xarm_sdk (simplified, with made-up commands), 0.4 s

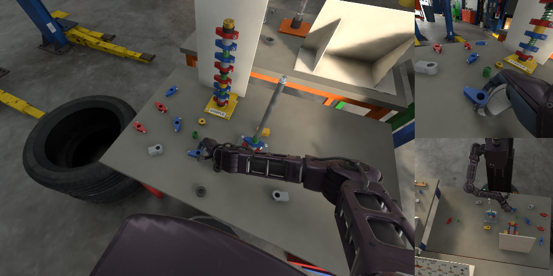R 372 181 733, -23 45 -86, 90 45 0, 15, tips 13 20 105, 13 58 106, 5 37 62, -8 34 56, -18 33 50. Base. Head 24 59. Camera 113 27 1334, 47 22 -85, 41 -91 0
arm.set_servo_cartesian([371.7, 180.6, 732.7, -179.8, -30.1, 116.3])
arm.set_gripper_position(160)
arm.move_thumb(12.7, 19.6, 104.6)
arm.move_index(12.9, 58.1, 105.8)
arm.move_middle(5.0, 36.7, 62.4)
arm.move_ring(-8.4, 33.6, 55.6)
arm.move_little(-18.2, 33.1, 50.1)
base.move(0.0, 0.0, 0.0)
head.move(24.5, 58.6)

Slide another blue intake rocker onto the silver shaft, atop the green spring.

arm.set_servo_cartesian([372.3, 180.0, 736.6, -179.7, -30.1, 116.3])
arm.set_gripper_position(0)
arm.move_thumb(14.7, 40.9, 98.4)
arm.move_index(16.0, 37.6, 98.6)
arm.move_middle(5.0, 36.7, 57.7)
arm.move_ring(-8.4, 33.6, 52.6)
arm.move_little(-17.6, 33.2, 46.8)
